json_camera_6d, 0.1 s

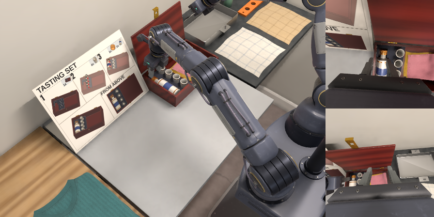R 110 -394 1389, -49 15 86, 65 -60 47, 45. L -33 -155 1419, -12 51 85, 64 -61 46, 37. Base. Camera 1149, 1 -61 -80
{"right": {"position": [0.110, -0.394, 1.389], "rotation": [-0.589, -0.784, -0.198, 0.645, -0.603, 0.469], "gripper": 0.045}, "left": {"position": [-0.033, -0.155, 1.419], "rotation": [-0.756, -0.603, 0.256, 0.643, -0.611, 0.460], "gripper": 0.037}, "base": [0.000, 0.000, 0.000]}

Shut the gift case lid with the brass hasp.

{"right": {"position": [0.066, -0.400, 1.367], "rotation": [-0.570, -0.786, -0.238, 0.645, -0.608, 0.462], "gripper": 0.045}, "left": {"position": [-0.029, -0.123, 1.374], "rotation": [-0.756, -0.600, 0.260, 0.643, -0.610, 0.463], "gripper": 0.043}, "base": [0.000, 0.000, 0.000]}
